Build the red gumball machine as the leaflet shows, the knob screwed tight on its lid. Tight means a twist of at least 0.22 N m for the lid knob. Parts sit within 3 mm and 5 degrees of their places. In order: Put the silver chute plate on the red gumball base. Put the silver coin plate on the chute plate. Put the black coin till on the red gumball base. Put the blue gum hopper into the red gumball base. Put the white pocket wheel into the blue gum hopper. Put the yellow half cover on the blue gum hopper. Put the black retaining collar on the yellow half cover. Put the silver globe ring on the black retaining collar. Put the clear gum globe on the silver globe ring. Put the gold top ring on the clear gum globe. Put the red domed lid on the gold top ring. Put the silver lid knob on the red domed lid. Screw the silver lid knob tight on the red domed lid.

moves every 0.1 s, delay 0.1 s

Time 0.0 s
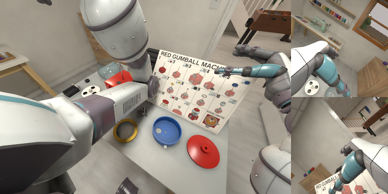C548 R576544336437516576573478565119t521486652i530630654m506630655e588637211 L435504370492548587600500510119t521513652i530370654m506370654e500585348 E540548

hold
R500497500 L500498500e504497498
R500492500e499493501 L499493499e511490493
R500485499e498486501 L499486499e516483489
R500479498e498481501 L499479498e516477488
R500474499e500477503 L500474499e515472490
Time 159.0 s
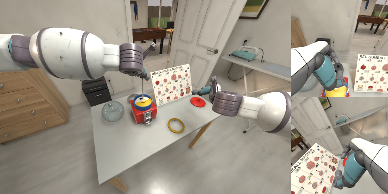C542 R584595377466557574591500542028t524525633i524592635m509555593e666546256 L496574382542582538566501425014t525466633i526419636m509444578e380519314 E500541

L500506500
L500506500
hold
hold
L500500500
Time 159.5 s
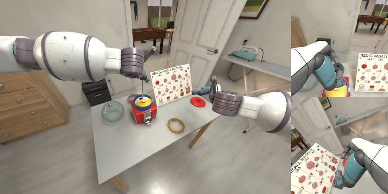C542 R584595377466557574591500542028t524525633i524592635m509555593e666546256 L496577382542582538566501425014t525466633i526419636m509444578e380520315 E500541

hold
hold
L500512500
L500525500e501513503
L500534500i501506497e502517504
L500535500t499498500e502518504
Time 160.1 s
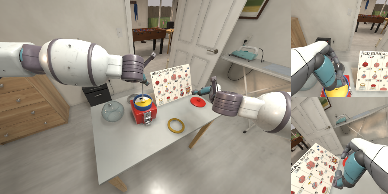C541 R584595377466557574591500542028t524525633i524592635m509555593e665546257 L496586382542582538566501425014t525466633i526419636m509444578e381525316 E500541

L500536500e502519504
L499536500t499498499i500505498e501519503
L499535500i500504499e502518503
L500536500e502521503
L500536500e503521503
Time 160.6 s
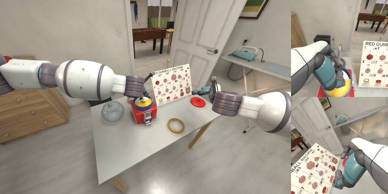C541 R584595377466558574591500542028t524525633i524592635m509555593e666546257 L496605382542582538566501425015t525467634i526419635m509444578e382536318 E500541

L500533500e505518503
L500529500e502516502
L500522500e501513501
L500515500e502508501
L500510500e502505501
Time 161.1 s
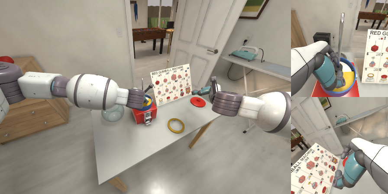C542 R584595377466557574591500542028t524525633i524592635m509555593e666546257 L496619382542582538566501425015t525467633i526419635m509444578e384544319 E500541

L500505500
hold
Lt500497499i501505498
hold
L500501500
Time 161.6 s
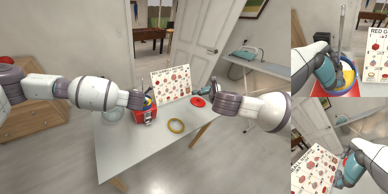C541 R584595377466557574591500542028t524525633i524592635m509555593e666546257 L496620382542582538566501425014t525466633i526419635m509444578e384544319 E500541

hold
hold
Lt500499500i500502500
Lt500501500i500499500
hold
Lt500501500i500499500
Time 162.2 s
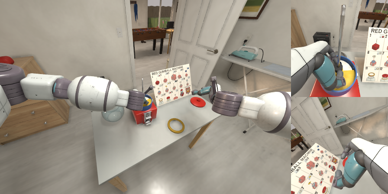C541 R584595377466557574591500542028t524525633i524592635m509555593e666546257 L496620382542582538566501425016t526467633i526418635m509444578e384544319 E500541

Lt500501500i500499500
L500500500t500504501i500497500
Lt499507500i499493500m500501504
Lt499505500i499494500m500502508
Lt499502499m500501510
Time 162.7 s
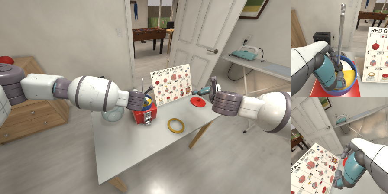C542 R584595377466557574591500542028t524525633i524592635m509555593e666546257 L496621382542582538566501425023t525473634i525413635m509445580e384544319 E500541

L500499500m500501509
L497492497t499502500i499497500m500500507
L494484494
L492479493i500498500e491486494
L492480493
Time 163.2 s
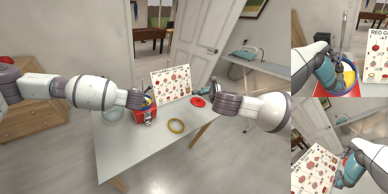C542 R584595377466557574591500542028t524525633i524592635m509555593e665546256 L494616380542582539566501425028t524475633i525409635m509446592e381541317 E500541

L495487496
hold
Lm500500501
hold
L499499499t500498500i500502500
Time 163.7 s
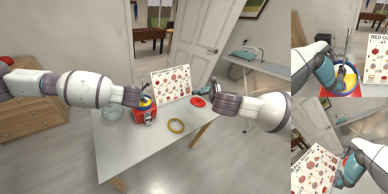C542 R584595377466557574591500542028t524525633i524592635m509555593e665546256 L492612379542582538566501425028t524476633i525408635m509446593e379539316 E500541

L489491498
L478485498500501501500t501493498i501507498m500500497e480489485
L464492506499501501500t500499500i500501500m500499500e472489478
L456503516498501501500t501495499i501505499m500500498e468496474
L456514527498502501500t500501501i500498501m500500501e473502477
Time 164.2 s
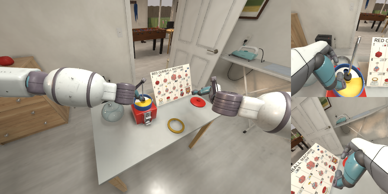C541 R584595377466557574591500542028t524525633i524592635m509555593e665546257 L481608380542583537565502424022t524471633i525413634m509446592e368536308 E500541

L461520534499502501500m500500501e482505484
L468525538499501501500e491508492
L474525541499501502500e500509500
L480527542499501502500e506509506
L485530544499501501500e513511512
